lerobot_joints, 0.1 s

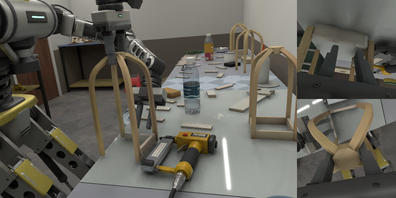R joints 116 32 -102 118 110 -82 104, 347 -84 277, 1 0 -100, -37 -93 0, 43. L joints 68 28 -96 89 -73 50 -64, 388 -23 56, -22 -60 -77, 94 -35 0, 30. Torso joints 304. Base. Camera 474 -738 359, -8 95 -29, 99 5 -9
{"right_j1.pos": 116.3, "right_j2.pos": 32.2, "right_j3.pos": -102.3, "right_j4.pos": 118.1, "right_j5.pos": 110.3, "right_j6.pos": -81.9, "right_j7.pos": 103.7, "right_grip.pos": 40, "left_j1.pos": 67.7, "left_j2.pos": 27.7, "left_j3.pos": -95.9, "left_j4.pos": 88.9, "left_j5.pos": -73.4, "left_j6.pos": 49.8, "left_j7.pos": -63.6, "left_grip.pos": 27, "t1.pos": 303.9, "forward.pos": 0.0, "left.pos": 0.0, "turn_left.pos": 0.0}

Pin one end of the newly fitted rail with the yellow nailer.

{"right_j1.pos": 115.8, "right_j2.pos": 32.0, "right_j3.pos": -102.3, "right_j4.pos": 117.1, "right_j5.pos": 110.1, "right_j6.pos": -82.1, "right_j7.pos": 102.0, "right_grip.pos": 31, "left_j1.pos": 67.7, "left_j2.pos": 27.7, "left_j3.pos": -95.9, "left_j4.pos": 88.9, "left_j5.pos": -73.4, "left_j6.pos": 49.8, "left_j7.pos": -63.6, "left_grip.pos": 27, "t1.pos": 304.0, "forward.pos": 0.0, "left.pos": 0.0, "turn_left.pos": 0.0}
